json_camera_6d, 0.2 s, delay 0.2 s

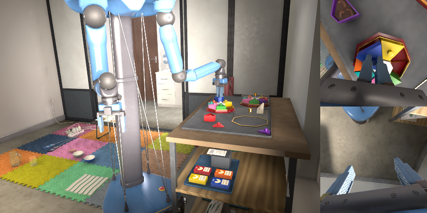R -217 104 1059, 5 97 25, 99 -2 -11, 94. L 430 -81 1668, 5 97 25, 65 15 -74, 13. Base. Camera 1268, -5 -97 -25
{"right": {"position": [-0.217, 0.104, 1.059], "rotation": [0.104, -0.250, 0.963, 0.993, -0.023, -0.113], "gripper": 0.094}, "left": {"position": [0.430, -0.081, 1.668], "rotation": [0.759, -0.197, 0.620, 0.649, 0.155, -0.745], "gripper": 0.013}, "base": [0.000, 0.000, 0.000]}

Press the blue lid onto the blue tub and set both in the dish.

{"right": {"position": [-0.217, 0.104, 1.059], "rotation": [0.104, -0.250, 0.963, 0.993, -0.023, -0.113], "gripper": 0.094}, "left": {"position": [0.432, -0.053, 1.675], "rotation": [0.759, -0.200, 0.619, 0.649, 0.154, -0.745], "gripper": 0.000}, "base": [0.000, 0.000, 0.000]}
